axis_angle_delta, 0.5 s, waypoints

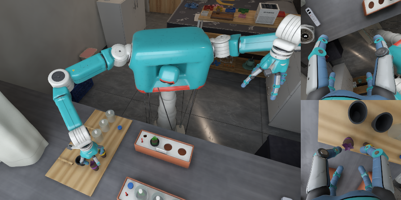R 459 -433 131, 0 0 -100, -62 79 0, 62, tips 0 -38 124, 37 0 123, 0 37 123, -37 0 123. L 389 302 501, 0 0 -100, 0 -100 0, 126, tips 0 73 123, 73 0 123, 0 -73 123, -73 0 123. Base. Camera 866 -138 967, -68 1 -73, 6 100 -4

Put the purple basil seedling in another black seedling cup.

right position: 0.6 -1.9 -0.8; rotation: -0.64 -0.75 0.16 0.2; gripper: 6.2; thumb: 0.0 -0.1 0.0; index: 0.0 0.0 0.0; middle: 0.0 0.0 0.0; ring: -0.1 0.0 0.0
left position: 0.0 0.0 0.0
base: 0.0 0.0 0.0
